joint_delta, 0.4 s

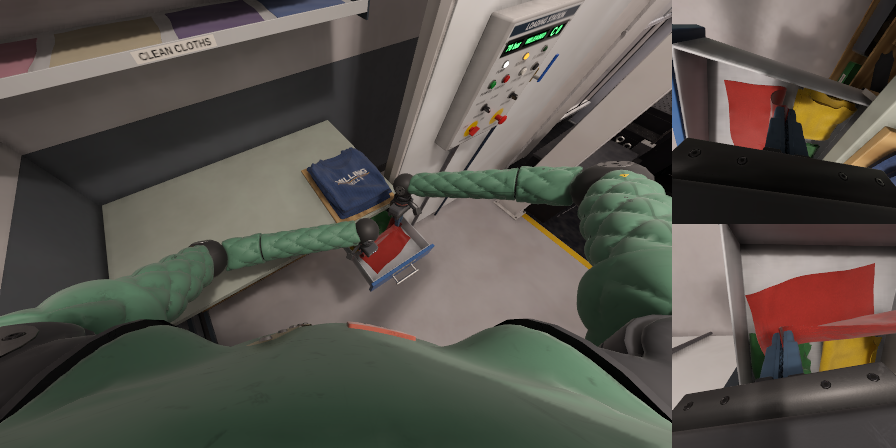R joints 66 44 -107 92 77 -68 8, 662 -281 809, -22 -7 -97, -70 71 11, 2. L joints 36 19 -82 102 30 -85 27, 537 -113 803, 15 -4 -99, 79 61 9, 2. Torso joints 921. Base. Head 0 58. Camera 133 -4 1665, 52 0 -85, 0 -100 0

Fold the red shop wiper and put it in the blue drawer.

R483509530496501564503501 L510508493493475500492501 B500500500 E500499
